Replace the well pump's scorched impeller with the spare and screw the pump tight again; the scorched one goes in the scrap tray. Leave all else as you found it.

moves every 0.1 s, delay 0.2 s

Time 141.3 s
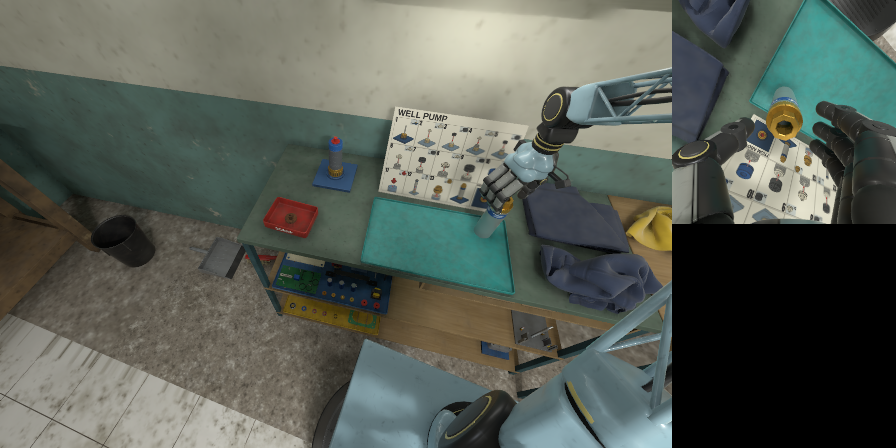C554 R626649388500600500404500472078t500448676i530549678m500550678r470549678e616519290

R500530500t500505500i500495500m500495500r500495500
R500520499t500505500i500495500m500495500r500495500
R499509499t500505500i500495500m500495500r500495500
Rt500505500i500495500m500495500r500495500
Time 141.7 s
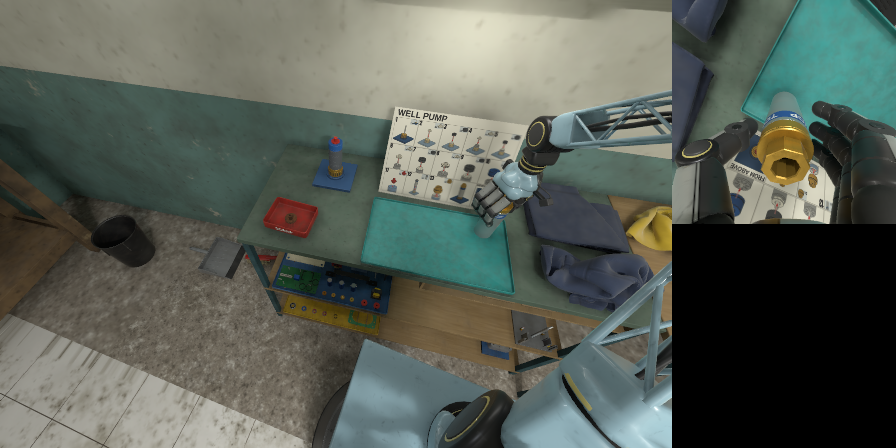C554 R626665388500600500404500472068t500453676i530544678m500545678r470544678e620525296

Rt500505500i500495500m500495500r500495500
Rt500505500i500495500m500495500r500495500
Rt500505500i500495500m500495500r500495500
Rt500505500i500495500m500499500r500494500
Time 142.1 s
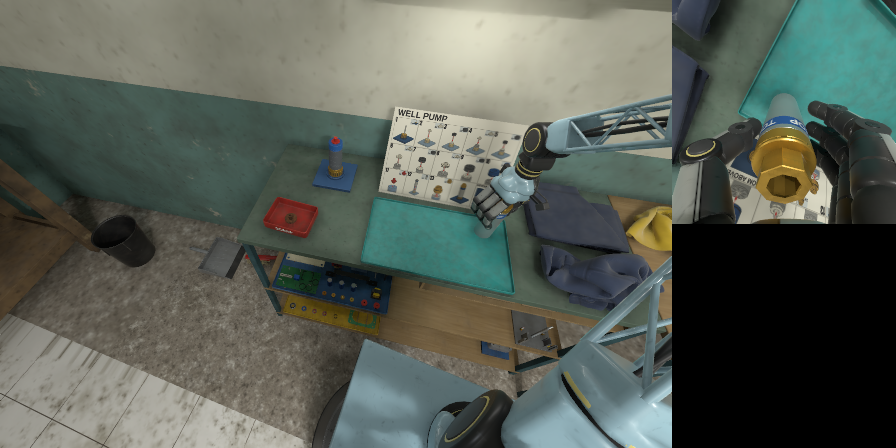C554 R626667388500600500404500472058t500458676i530539678m500539678r470539678e620526297

Rt500500499i500495500r500494500
Rt500499500i500495500r500494500
R500500500i500495500r500494500
Ri500495500m500499500r500494500
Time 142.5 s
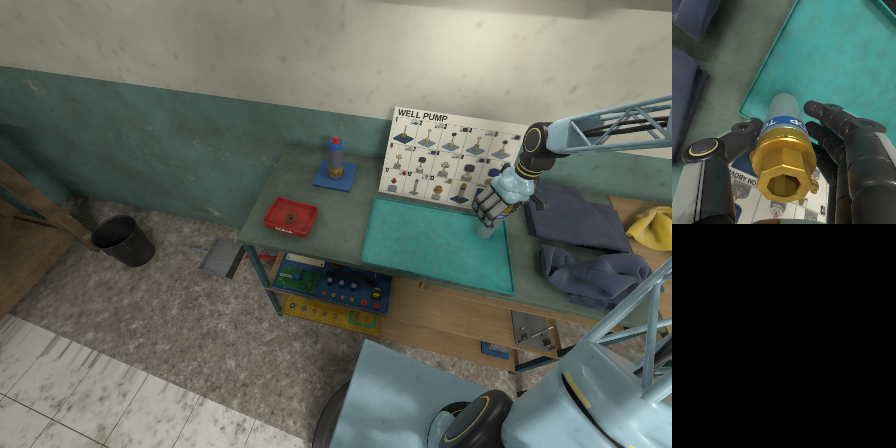C554 R626667388500600500404500472054t500461676i530533678m500538678r470532678e620526297

Ri500495500r500494500
Ri500495500r500494500
Ri500495500r500494500
Ri500495500r500499500
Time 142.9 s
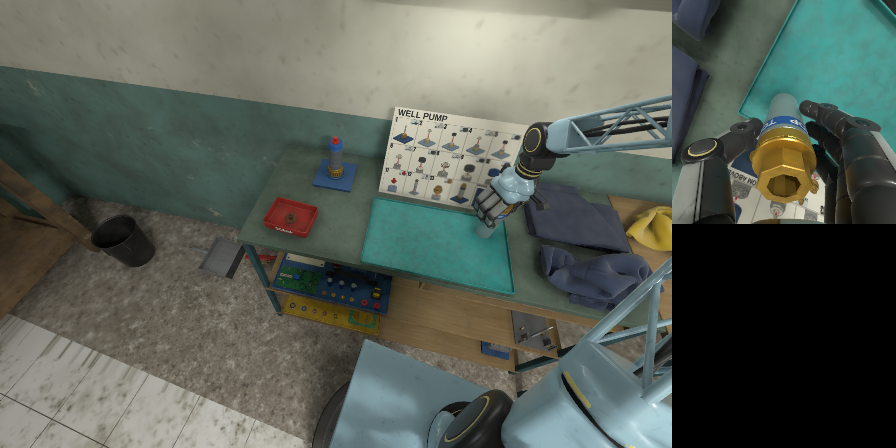C554 R626667388500600500404500472056t500459676i530527678m500538678r470526678e620526297

Ri500495500
Ri500495500
Rt500504499i500498499m500497499r500496499
Rt500513498i500494498m500493499r500492498
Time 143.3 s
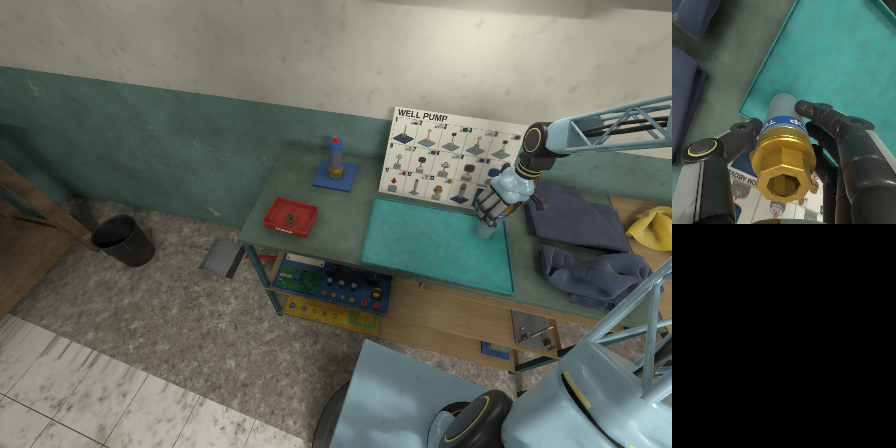C554 R626667388500600500404500472056t500459676i530522679m500538679r470524679e620526297

Rt500521494i500491496m500489497r500488496
Rt500523494i500489496m500487498r500487496
Rt500523493i500488496m500486497r500486495
Rt500522494
hold
Rr500487496
R500498500
R500493500
R500485500
R500472500
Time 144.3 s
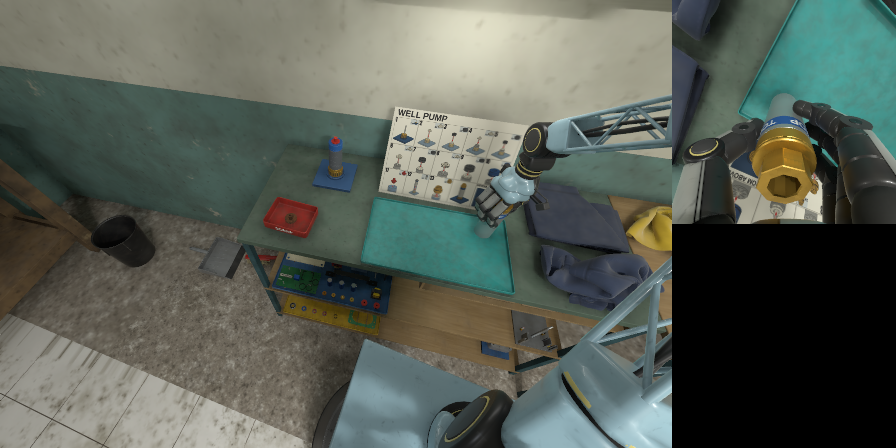C554 R626667388500600500404500472051t500462676i530520678m500537678r470521678e620526297

R499462501500499500500
R497448502500497500500
R492442503500495500500
R482442507500493500500e485484484
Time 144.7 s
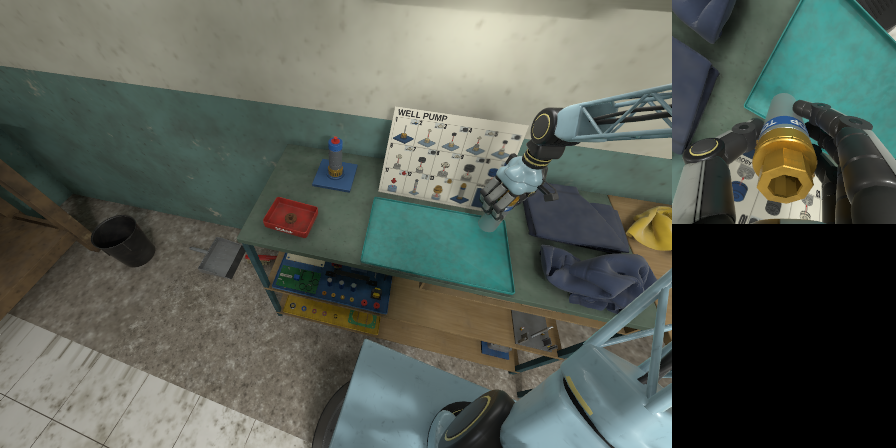C554 R626656388500600500404500471051t500462676i530520678m500537678r470521678e618523293

R471450511500491500500
R459462517499489500500
R449471520499488500500
R442483523500487500500
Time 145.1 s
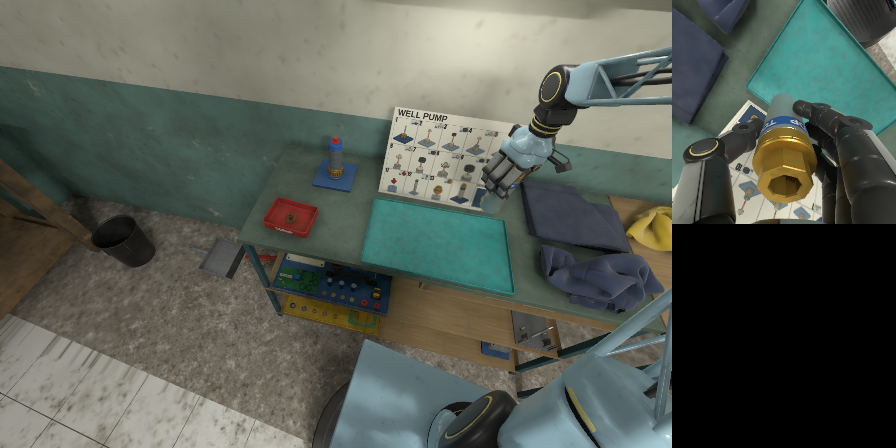C554 R618635391500600501408500461051t500462676i530520678m500537678r470521678e612516286

R441489524500487500500
R441492523500487500500
R441492524500488501500
R440492523500488501500
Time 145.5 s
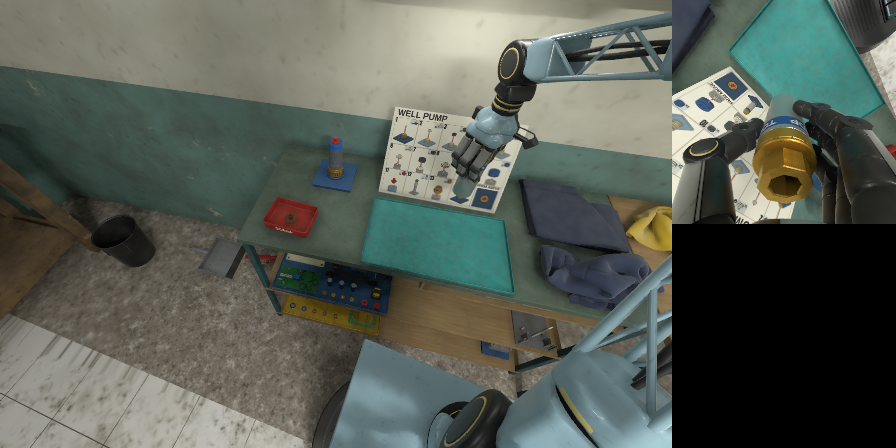C554 R595629400500600500416500445051t500462676i530520678m500537678r470521678e605516292

R441492524500488500500
R441492524501487500500
R441491525501487500500
R442491527501487501500
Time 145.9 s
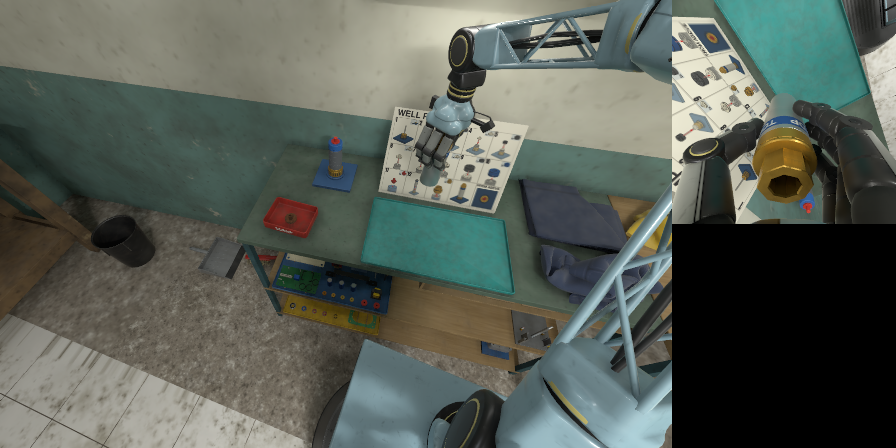C554 R573627409500600499426500433051t500462676i530520678m500537678r470521678e600519303

R443491529500488501500
R444492531500488501500
R445492531501487500500i500490497
R446492533501487500500
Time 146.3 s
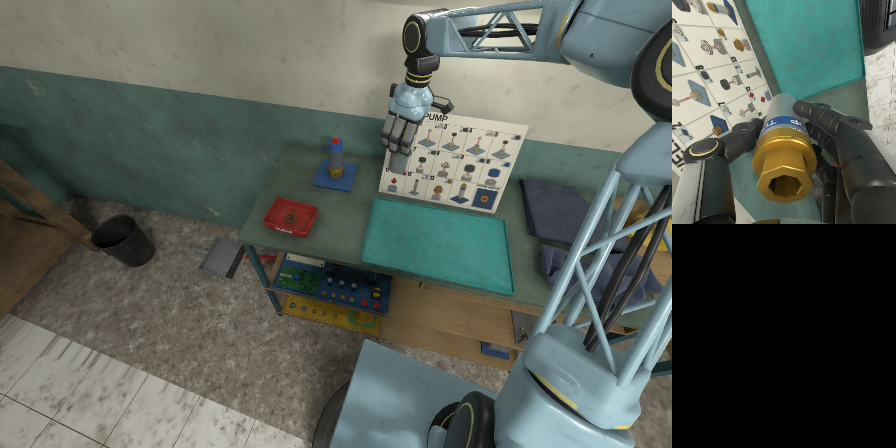C554 R550625420500600500439500421051t500462676i530520678m500537678r470521678e592526316

R447492534501488500500e470531538
R448492537501489500500e466534538
R450492538501489500500
R453491536501492500500
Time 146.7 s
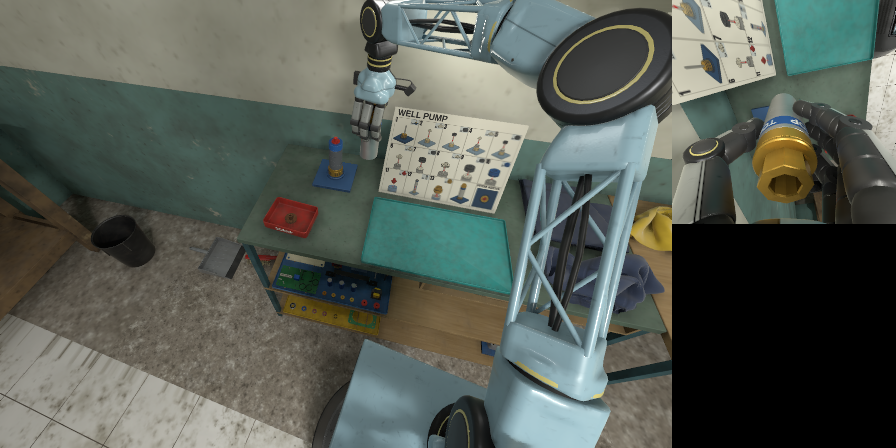C554 R525622435500600499456499410051t500462676i530520678m500537678r470521678e581537332

R458493533501495501500
R468494528501497500500
R476495521
R485497513
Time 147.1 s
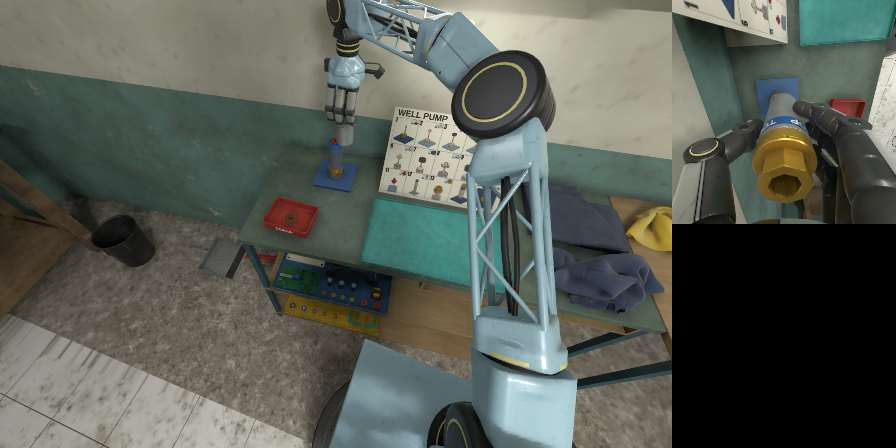C554 R508620448500600499465499406051t500462676i530520678m500537678r470521678e562553346

R492499507
R498499503
hold
hold
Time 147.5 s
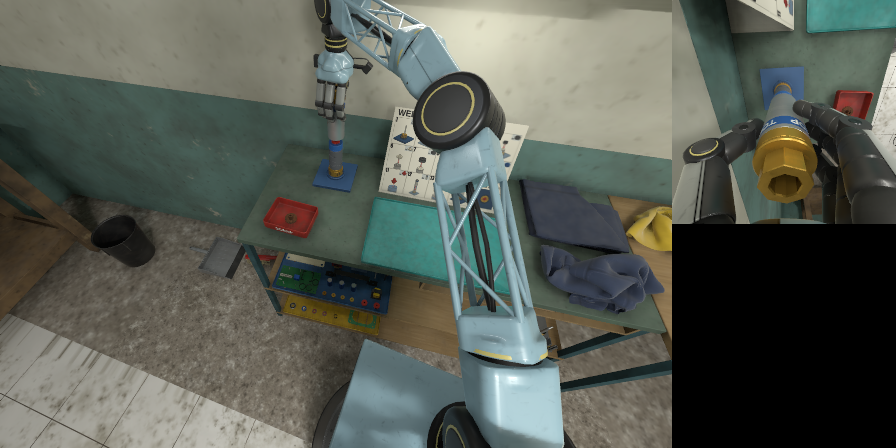C554 R501620454500600499466499406051t500462676i530520678m500537678r470521678e551562351

hold
hold
hold
hold
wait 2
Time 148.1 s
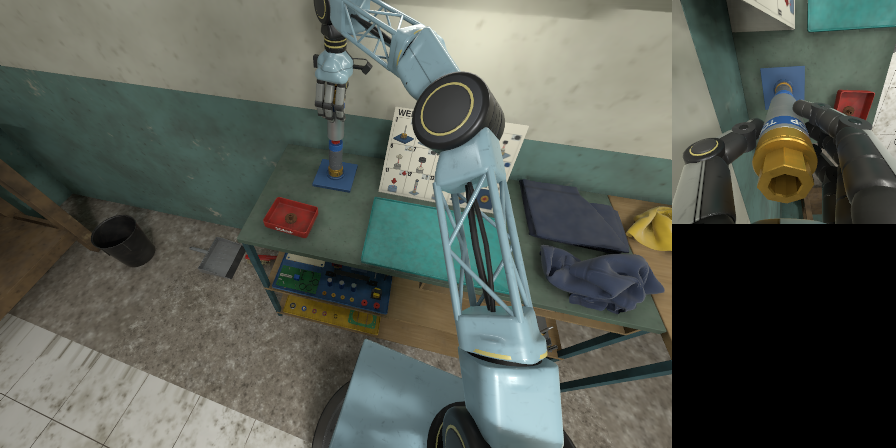C554 R501620455500600500466500406051t500462676i530520678m500537678r470521678e550562351

R501502499
R501508498
R501511498
R500510499
R500504499
R500500499r500486495
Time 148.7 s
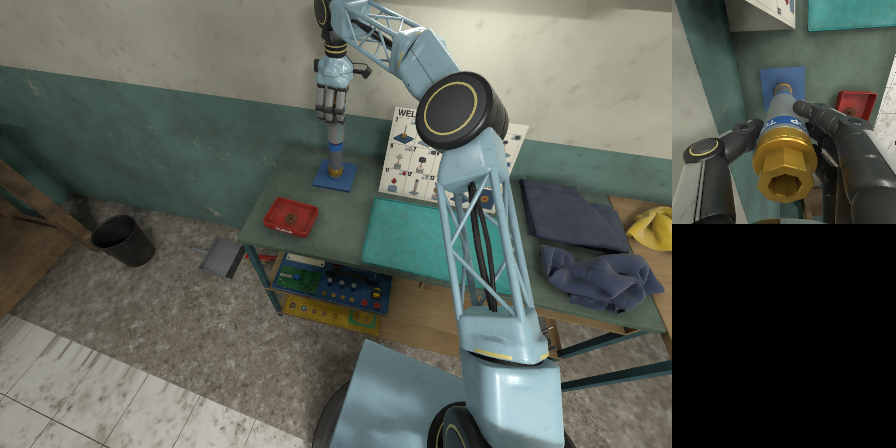C554 R501624454500600500466500406051t500462676i530520678m500537678r470521678e552562351

hold
hold
R500497500
hold
R500498499
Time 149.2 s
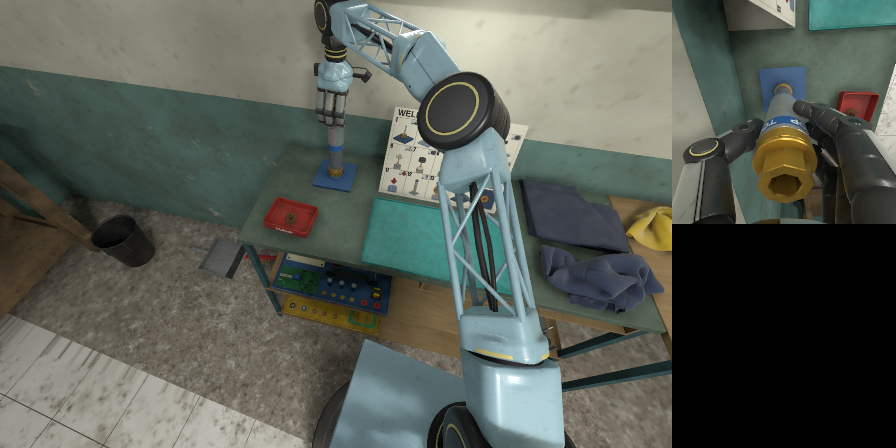C554 R501626454500600500466500406051t500462676i530520678m500537678r470521678e553562351

R500500499
R500502499
R501502500
R501501499
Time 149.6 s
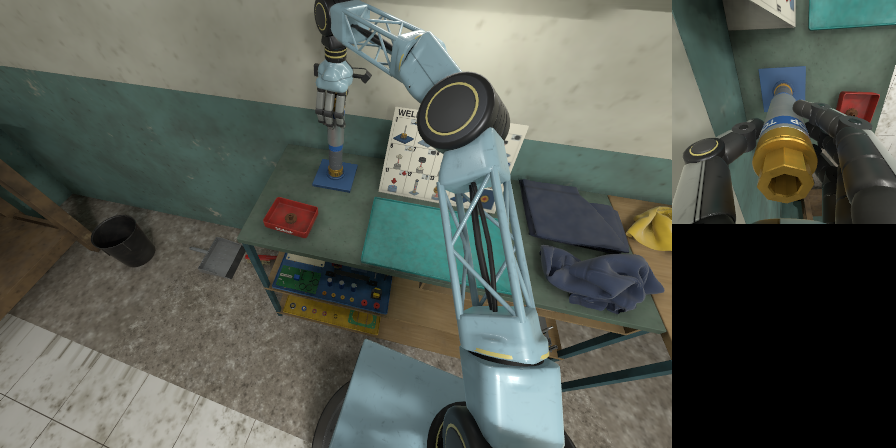C554 R501626454500600500466500406051t500462676i530520678m500537678r470521678e553562351

hold
R500497499
hold
hold
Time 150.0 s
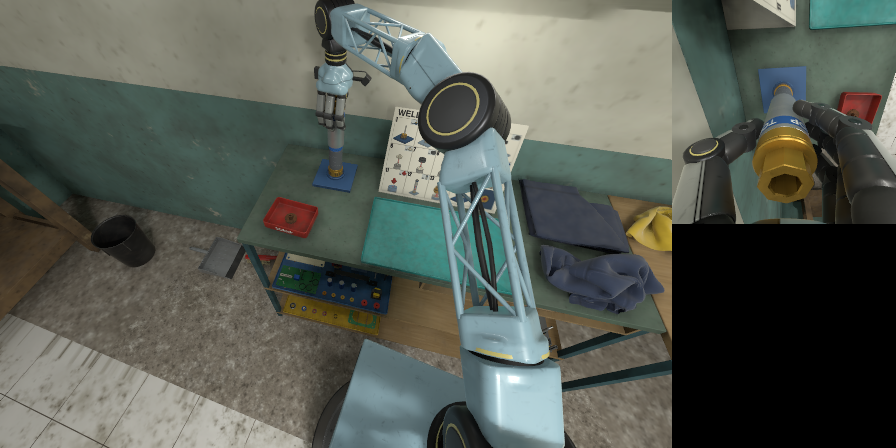C554 R501628454500600500466500406051t500462676i530520678m500537678r470521678e553562351

R501504499
R501512500
R501520500
R500523500
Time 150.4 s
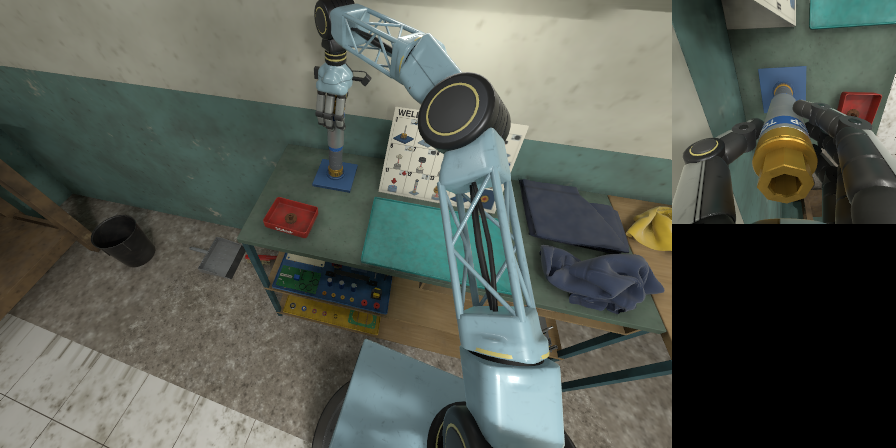C554 R501629454500600500466500406051t500462676i530520678m500537678r470521678e553562351

R501524499
R501525500
R501525500
R501525500
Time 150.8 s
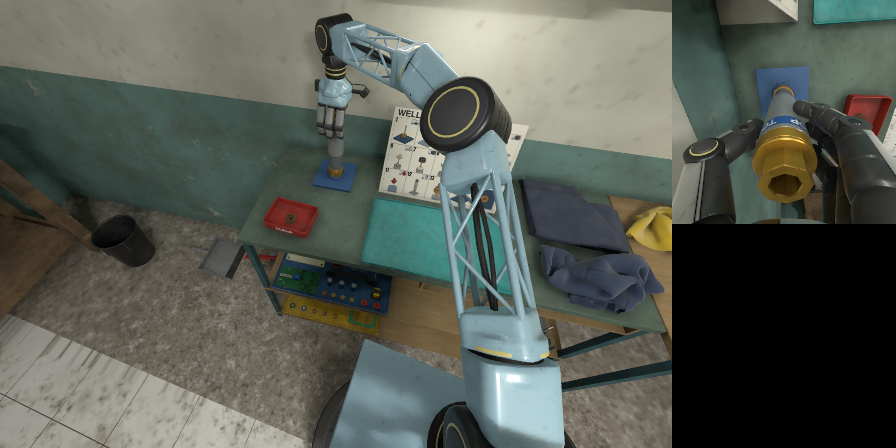C554 R501638454500600500466500406051t500462676i530520678m500537678r470521678e555565352

R501523500e508510504
R501520499e507509504
R501514500e504505501
R500507500
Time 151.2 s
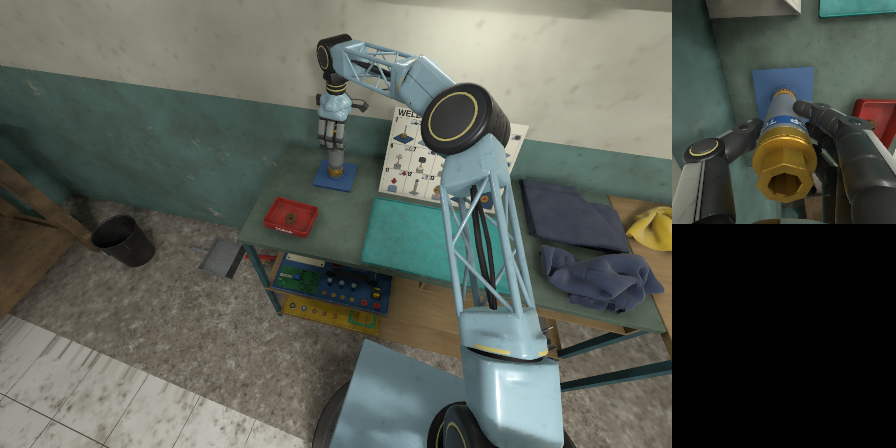C554 R501650455500600500466500406051t500462676i530520678m500537678r470521678e557568354

R500501499
hold
hold
R501499500501514500500
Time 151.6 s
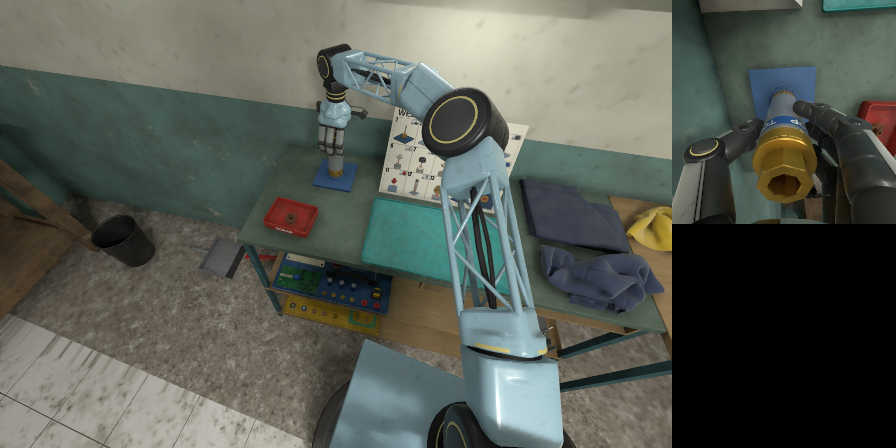C554 R501655455500600500466500406051t500462676i530520678m500537678r470521678e557570355

R501500500501528500500
R501500500500539500500
R501500500500543500500
R501500500500545500500
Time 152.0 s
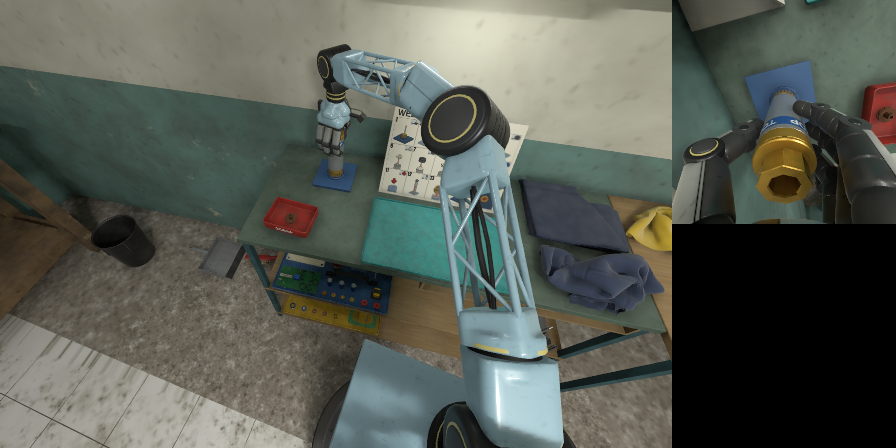C554 R501655455500600500444500417051t500462676i530520678m500537678r470521678e557569355

R501500500500546500500
R501500500500546499500
R501500500500547499500
R501500500500547499500
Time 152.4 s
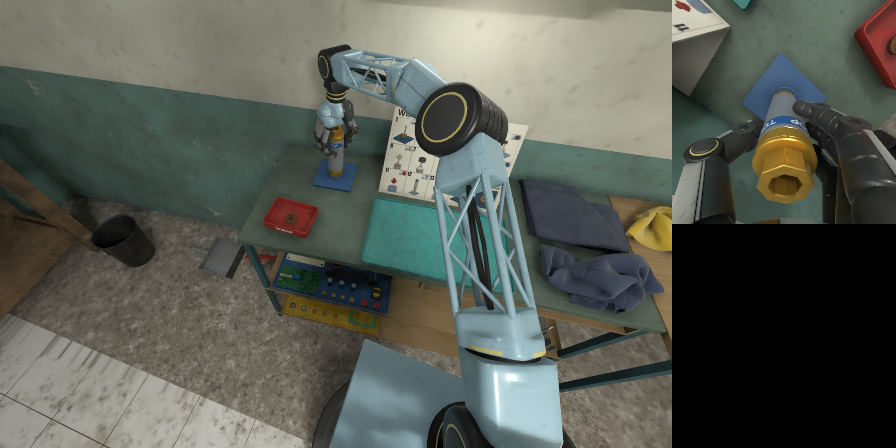C554 R501655455499600500409499458051t500462676i530520678m500537678r470521678e554567354

R501500500500548500500e494496497
R501500500501548499500
R501500500500547499500
R501500500500547499500
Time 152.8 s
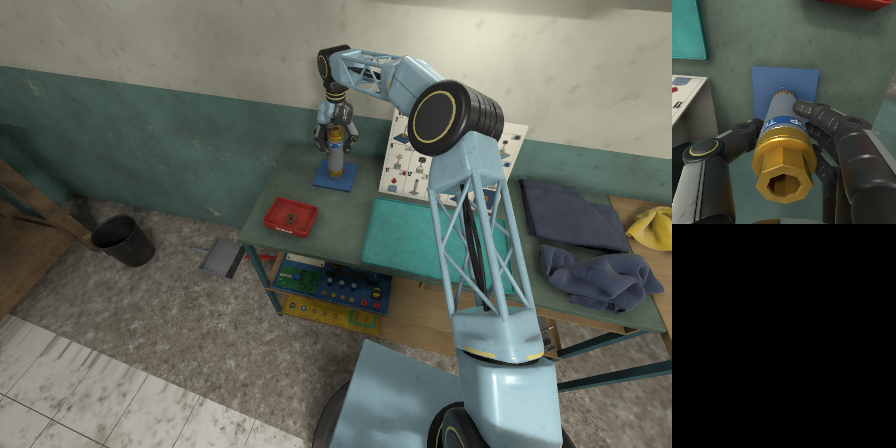C554 R501655455499600500405500531051t500462676i530520678m500537678r470521678e550564352

R501500500500547500500
R501500500500547500500
R501500500500547499500
R501500500500547499500
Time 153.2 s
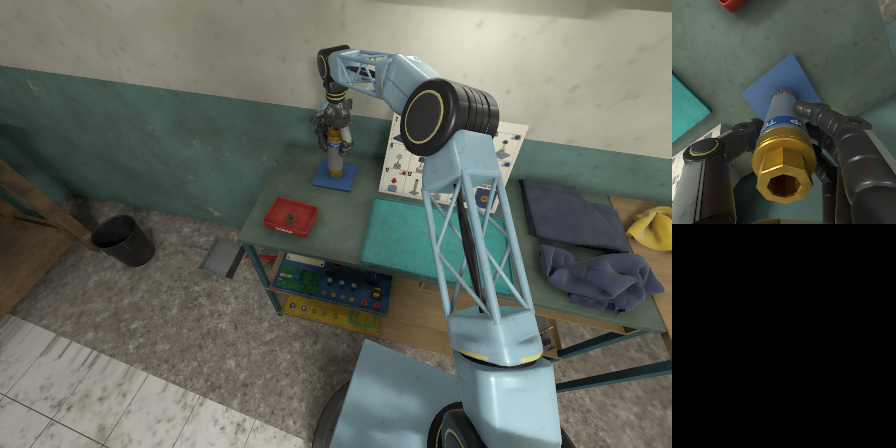C554 R500655455500600500445500583051t500462676i530520678m500537678r470521678e546562351

R501500500500547499500
R501500500500547500500i500491497r500486495
R501500500500547500500
R501500500499547500500e492501499
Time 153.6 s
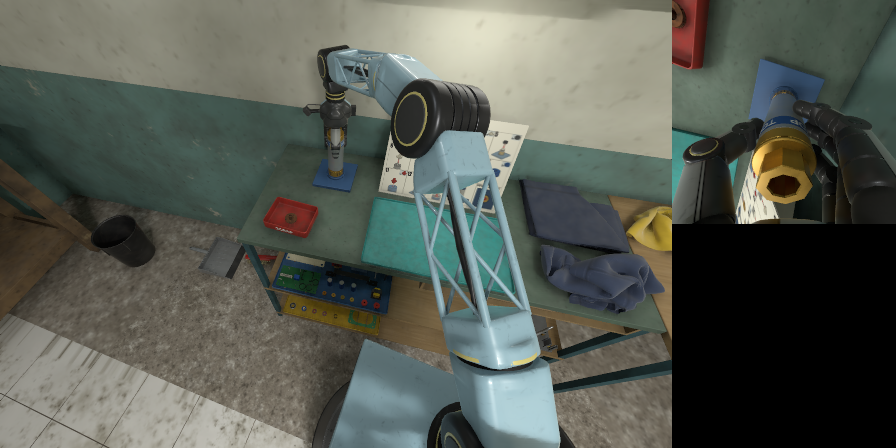C554 R500655455500600500508500600051t500462676i530519678m500537678r470521678e541561349

R501500500499547500500
R501500500500547500500
R501500500500547499500
R501500500499547500500
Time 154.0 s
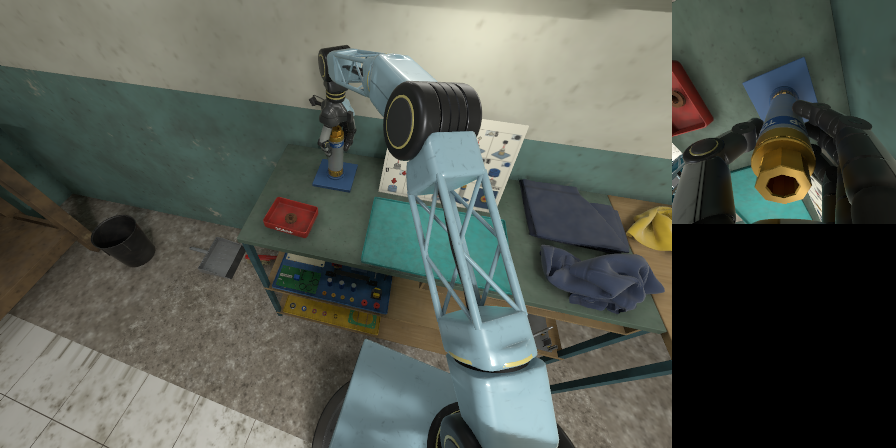C554 R500655455500600500568500573051t500462676i530519678m500536678r470521678e538560348

R501500500499547500500
R501500500500547500500
R501500500500547499500
R501500500500547500500
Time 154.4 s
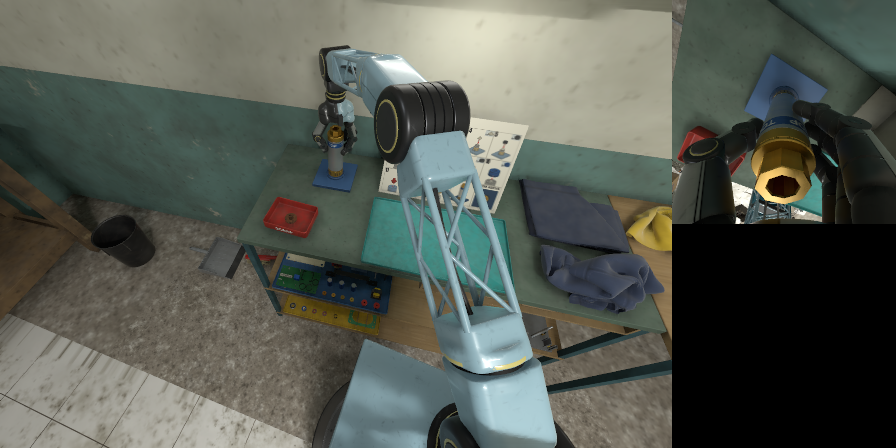C554 R500655455500600499599500516051t500462676i530519678m500536678r470521678e533560347

R501500500500542500500
R501500500500525500500
hold
hold
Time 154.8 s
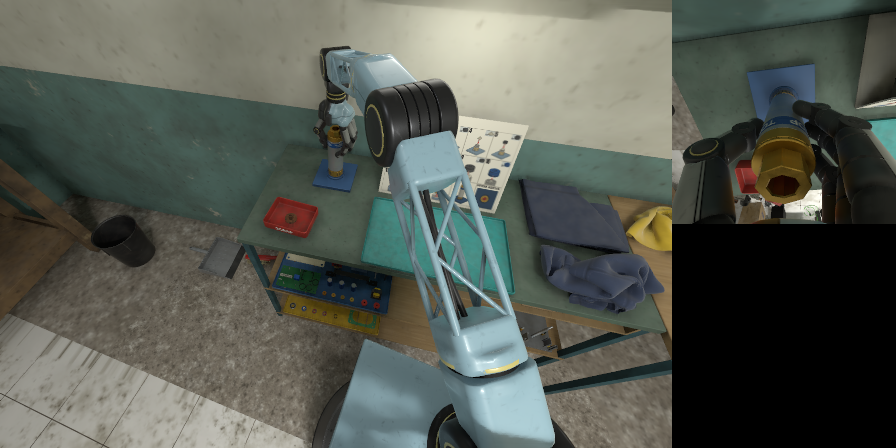C554 R501655455500600500592500461051t500462676i530519678m500536678r470521678e529560346

Rt500511497i500502500m500499499r500498499
Rt500489500i500506499m500510500r500507499
Rt500483500m500511501r500506499
R501500499500500500500t500482500i500506499m500512501r500506499
R500502499t500491500i500508500m500505500r500508500
